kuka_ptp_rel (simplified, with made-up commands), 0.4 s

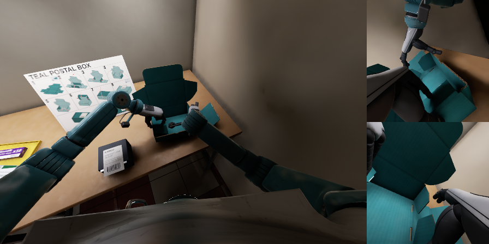R joints 28 11 -47 106 -16 -92 60, 489 -91 910, 16 -5 -99, 95 -27 16, 96, tips 15 -33 110, 21 126 111, 4 126 111. L joints 46 26 -46 85 73 -68 -44, 486 79 911, 1 -7 -100, -19 98 -7, 31, tips 15 -6 124, 16 -61 123, 6 -44 66. Torso joints 369. Base. Head -6 54. Camera 120 -7 1416, 59 -6 -81, -10 -99 0

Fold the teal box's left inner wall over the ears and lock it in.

L: PTP_REL {A1 -0.66, A2 -0.11, A3 0.47, A4 -0.12, A5 0.50, A6 1.12, A7 -0.91}
L: GRIP(17.9)
L: SET_middle({middle_x 0.1, middle_y 0.2, middle_z 3.0})
